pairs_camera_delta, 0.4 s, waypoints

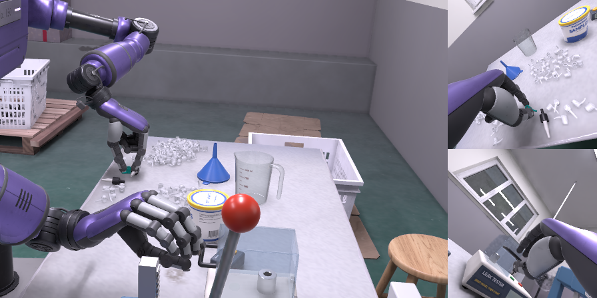R -78 224 1127, 82 56 -14, 49 -81 -32, 28, tips 26 55 217, 37 108 220, 7 109 219, -21 106 210, -46 109 190. L -336 53 1856, -6 94 34, -98 1 -19, 0, tips 38 -61 218, 37 -99 221, 10 -60 133, -16 -58 117, -34 -56 115. Camera 1457, 6 -94 -34

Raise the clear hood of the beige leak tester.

R: position x=+3 y=+0 z=+0 grip=+1 thumb thumb_x=+0 thumb_y=+0 thumb_z=+1 index index_x=+0 index_y=+0 index_z=+0 middle middle_x=+0 middle_y=+0 middle_z=+1 ring ring_x=+0 ring_y=+4 ring_z=+3 little little_x=-2 little_y=+4 little_z=+1 | L: position x=+3 y=-30 z=-11 rotation rx=+0.1 ry=-0.1 rz=+0.2 thumb thumb_x=+1 thumb_y=-9 thumb_z=-3 index index_x=-1 index_y=+9 index_z=-3 middle middle_x=+0 middle_y=+0 middle_z=+0 ring ring_x=+0 ring_y=+1 ring_z=+1 little little_x=+3 little_y=-1 little_z=-1
